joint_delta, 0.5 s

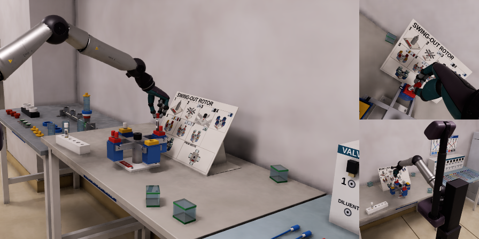R joints -7 59 -9 55 10 29 -1, 797 53 202, 1 1 -100, 100 -1 1, 8, tips 15 35 124, 24 57 125, 6 59 125, -10 43 56, -22 42 51. Torso joints 754. Base. Camera -146 -1378 589, 58 78 -23, 81 -59 3

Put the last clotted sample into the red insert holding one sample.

R503541508509502449497492t501511497i499495499m500494498r500500500l500500500 B500500500
